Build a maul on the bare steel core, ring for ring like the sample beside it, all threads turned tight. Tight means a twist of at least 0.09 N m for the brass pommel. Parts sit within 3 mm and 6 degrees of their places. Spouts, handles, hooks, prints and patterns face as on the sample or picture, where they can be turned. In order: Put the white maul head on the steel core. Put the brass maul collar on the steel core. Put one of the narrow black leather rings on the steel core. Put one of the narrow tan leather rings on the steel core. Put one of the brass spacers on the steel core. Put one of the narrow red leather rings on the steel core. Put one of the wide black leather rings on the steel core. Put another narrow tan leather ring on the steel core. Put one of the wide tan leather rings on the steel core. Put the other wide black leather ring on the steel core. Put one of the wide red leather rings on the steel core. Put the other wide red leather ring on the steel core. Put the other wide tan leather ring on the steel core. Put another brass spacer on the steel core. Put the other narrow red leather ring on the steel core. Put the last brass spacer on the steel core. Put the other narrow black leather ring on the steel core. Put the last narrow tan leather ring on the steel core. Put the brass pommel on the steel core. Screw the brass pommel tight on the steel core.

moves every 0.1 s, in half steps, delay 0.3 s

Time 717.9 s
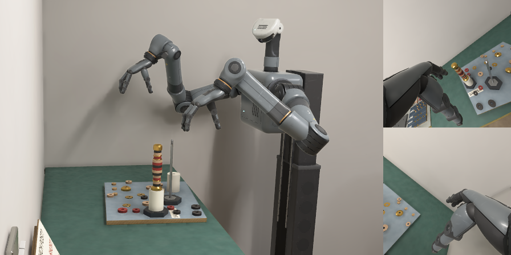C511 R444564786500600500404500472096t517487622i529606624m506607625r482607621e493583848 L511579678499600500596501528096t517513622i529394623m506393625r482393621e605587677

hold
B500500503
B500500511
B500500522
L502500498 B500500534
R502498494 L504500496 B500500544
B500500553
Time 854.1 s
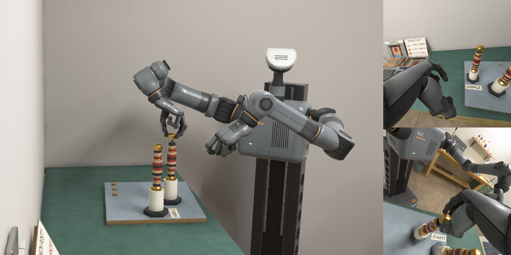C511 R485593711500600499599500488025t517525624i525566625m506566625r487542556e470561796 L527599660481590538577489563024t518482608i526426609m506456575r487460566e631593687

R500508502
R500506502
R500498500
hold
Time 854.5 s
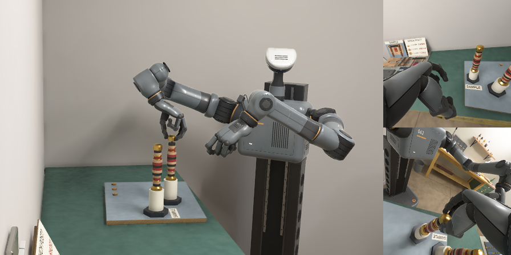C511 R485595711500600499599500488024t517525624i525566625m506566624r487542556e470561796 L527599660481590538577489563024t518482608i526426609m506456575r487460566e631593687

hold
hold
hold
hold
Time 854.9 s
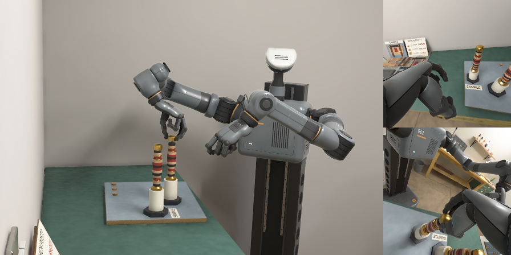C511 R485595711500600499599500488024t517525624i525566625m506566624r487542556e470561796 L527599660481590538577489563024t518482608i526426609m506456575r487460566e631593687

R500500500500528500500
R500500498500558500500t502517495r500501500
R500500502500580500500
R500500502500594500500
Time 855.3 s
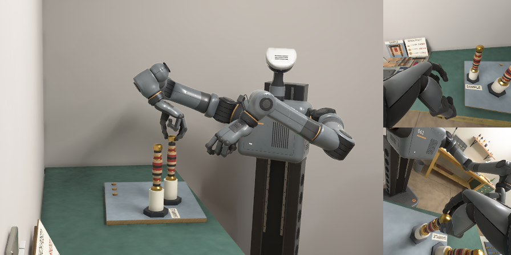C511 R485595711500600499599500485024t517525624i525565625m506566624r487542556e470561798 L527599660481590538577489563024t518482608i526426609m506456575r487460566e631593687

R500500500498602500500
R500500498498602500500
R502500500500600500500
R502500500500600500500
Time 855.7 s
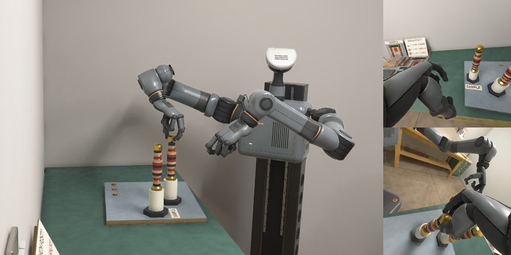C511 R485595711500600500571500429024t517525623i525566625m506566624r486543556e471560815 L527599660481590538577489563024t518482608i526426609m506456575r487460566e631593687

R502500498500602500500
R502500498500602500500
R500500498500602502500
R500500498500602502500e492490447
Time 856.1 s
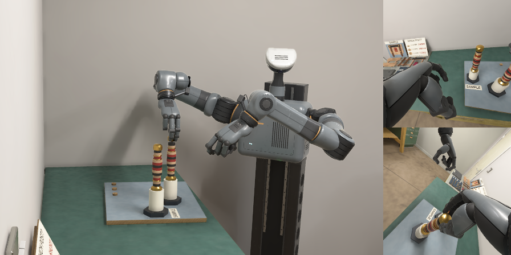C511 R485595711500600500502500400024t517525623i525566625m506566624r486543556e473560823 L527599660481590538577489563024t518482608i526426609m506456575r487460566e631593687

R500500498500602502500
R500500500500602502500
R498500500502602500500
R498500500502602500500e510484400
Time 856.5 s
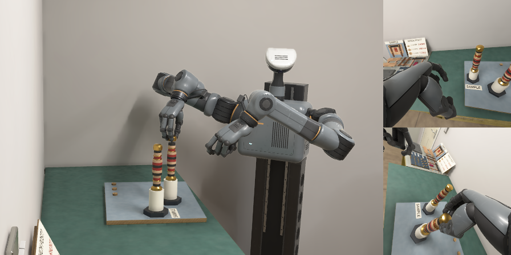C511 R485595710500600499426500433024t517525623i525566625m506566624r486543556e471559813 L527599660481590538577489563024t518482608i526426609m506456575r487460566e631593687

R500500500502604500500e525466404
R502500500504596500500e534452422
R502500500504560502500
hold
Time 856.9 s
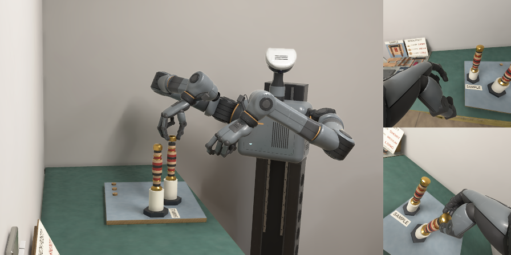C511 R485595710501600498400501494024t517525623i525566625m506566624r486543556e473555793 L527599660481590538577489563024t518482608i526426609m506456575r487460566e631593687

hold
hold
hold
hold
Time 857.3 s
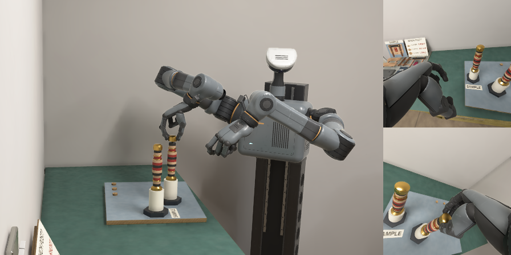C511 R485595710500600500405500530024t517525623i525566625m506566624r486543556e476551787 L527599660481590538577489563024t518482608i526426609m506456575r487460566e631593687

R500500500500508500500t501513497i500493498m500494498e508488497
R500502502500512500500t500504499i500498499m500498499e510482497
R500502502500502500500t500499500i500501500m500501500
R500502502500484500500t500499500i500501500m500501500e503488516
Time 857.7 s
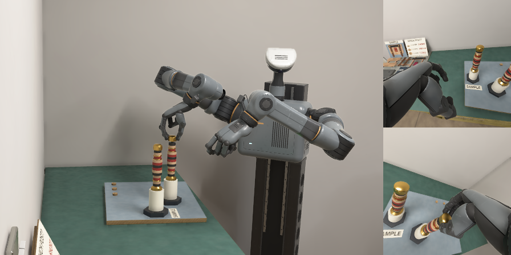C511 R485595710500600500405500532024t517525623i525566625m506567624r486543556e477550787 L527599660481590538577489563024t518482608i526426609m506456575r487460566e631593687

R500502500500446498500t500498500i500502500m500502500
R502500500500410498500t500498500i500502500m500502500e480510577
R502500504500392500500t500496500i501506500m500505500r500499502
R502498504498390500500t500497500r500499505
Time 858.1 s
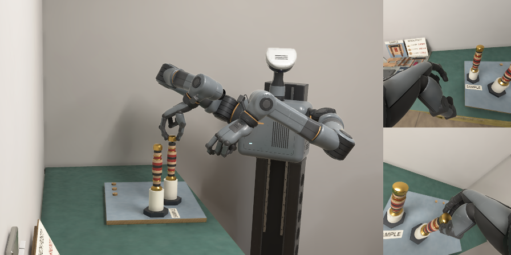C511 R485596710500600500403500524028t517523623i525568625m506568625r486543556e477548791 L527599660481590539577489563024t518482608i526426609m506456575r487460566e631593687

R500498502498390500500t500499500i500503500r500497507
R500498500498390500500r500498507
R500500500500390498500r500499505
R500498502500390498500r500500503
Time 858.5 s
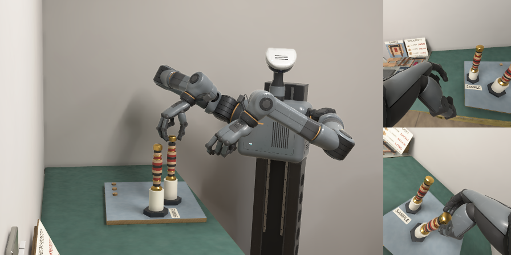C511 R485596711500600500415500448036t517520623i526573625m506573625r487542559e473554812 L527598660481590538577489563024t518482608i526426609m506456575r487460566e631593687

R498498502498394498500r500500502
R498498500496400498500
R498498500498402498500
R498498500500400500500
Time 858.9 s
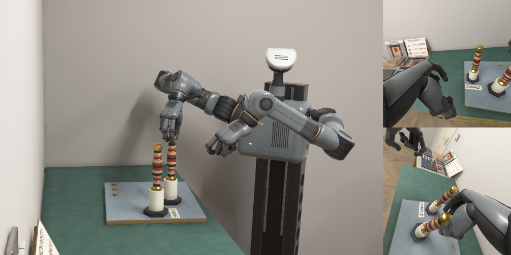C511 R485596711500600501481501402036t517521623i526573625m506573625r487540566e474559824 L527599660481590538577489563024t518482608i526426609m506456575r487460566e631593687

R500498498500396500500e495482439
R500498498500394498500
R500498500500392498500
R500500500502390500500
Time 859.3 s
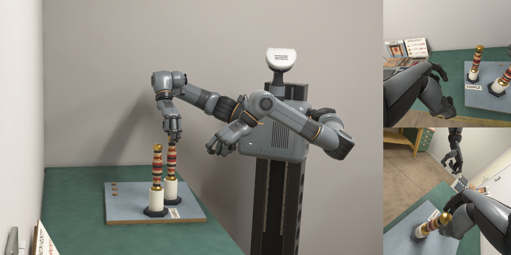C511 R485596711499600500561500421036t517521623i526573625m506573625r487540567e473557816 L527599660481590538577489563024t518482608i526426609m506456575r487460566e631593687

R500500500502388500500e508498392
R500500500502388500500
R500498498502404500500
R500500500502428500500
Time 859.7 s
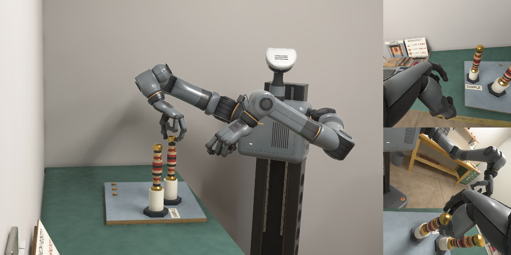C511 R485596711500600499600500491036t517521623i526573625m506573625r487540567e472556796 L527599660481590538577489563024t518482608i526426609m506456575r487460566e631593687

R500500502502444500500e515500455
R500500502502448502500e525476464
R502500500502446502500e543444463
R502500498502446502500e561422465
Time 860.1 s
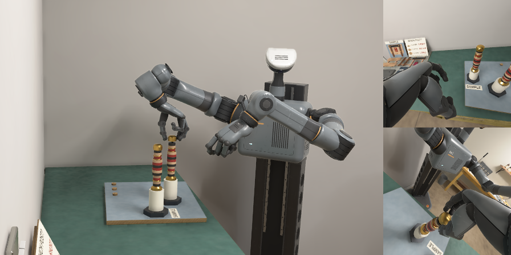C511 R485596711501600499590500544036t517521623i526573625m506573625r487540567e475557781 L527599660481590538577489563024t518482608i526426609m506456575r487460566e631593687

R502498498500446502500e569422465
R500498500500444500500e564438471
R496498502500432500500e558452474
R496500502500412500500e545464487
